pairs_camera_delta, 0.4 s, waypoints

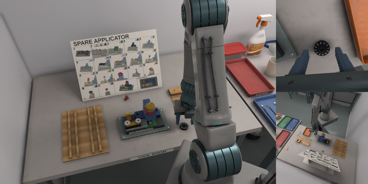R 209 131 1030, 2 70 72, 100 0 -3, 54. Base. Camera 1677, -2 -69 -72

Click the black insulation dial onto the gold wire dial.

position x=+0 y=+19 z=+18 rotation rx=+0.1 ry=-0.1 rz=+0.0 | base forward=+0 left=+0 turn_left=+0.0
